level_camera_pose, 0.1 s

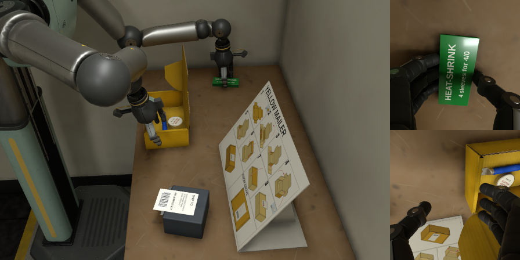R -136 809 928, 24 95 20, -12 -17 98, 70, tips 0 -45 145, 23 43 146, 0 43 146, -23 43 147. L 112 922 1377, 10 99 -1, -11 0 -99, 45, tips 0 33 145, 23 -29 147, 0 -29 146, -23 -30 146. Base. Camera 942, -1 66 75, 100 2 0
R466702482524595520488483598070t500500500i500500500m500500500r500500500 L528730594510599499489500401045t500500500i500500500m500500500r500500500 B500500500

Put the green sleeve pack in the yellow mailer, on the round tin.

L528731594510599499489500401030t500490498i500505499m500506499r500505499
